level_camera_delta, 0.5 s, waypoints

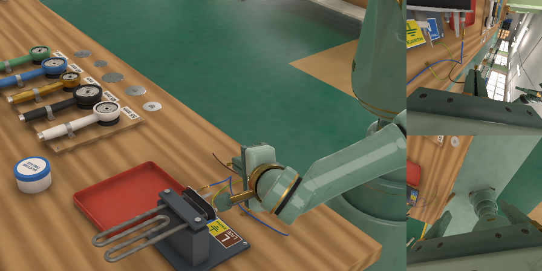R 133 361 1286, 0 100 0, 20 0 98, 110. L 73 628 856, -30 35 88, -9 -93 34, 3. Camera 753, 0 55 84, 100 -1 0

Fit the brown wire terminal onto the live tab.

R500500500500500500500 L509530434538462517498
